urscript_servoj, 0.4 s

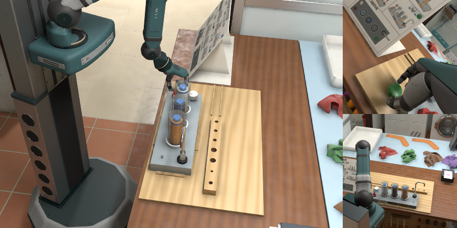R joints -35 52 134 -42 0, 386 245 35, 0 0 -100, 82 57 0, 24, tips 15 20 125, 15 74 125, 6 44 75. Torso joints 776. Base. Camera 923 -1009 1096, -31 68 -66, 90 43 3
servoj([-0.6079, 0.9035, 2.3314, -0.7372, -0.0014])
rq_move(191)
set_thumb([0.015, 0.020, 0.125])
set_index([0.015, 0.074, 0.125])
set_middle([0.006, 0.044, 0.075])
set_torso([0.776])
set_base([0.000, 0.000, 0.0000])

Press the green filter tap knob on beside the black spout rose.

servoj([-0.6080, 0.9080, 2.3303, -0.7407, -0.0013])
rq_move(219)
set_thumb([0.015, 0.027, 0.125])
set_index([0.015, 0.067, 0.125])
set_middle([0.006, 0.044, 0.074])
set_base([0.000, 0.000, 0.0005])
